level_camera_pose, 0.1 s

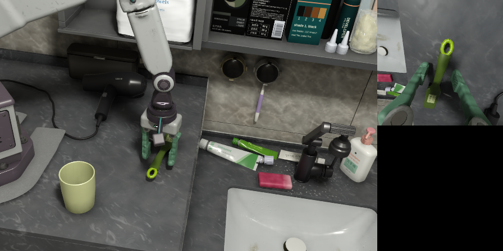R -14 665 764, 0 100 0, -96 0 28, 50. Camera 703, 5 60 80, 100 -9 0
R497666441500600500404500528050

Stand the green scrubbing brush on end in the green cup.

R497669441500600500404500528050
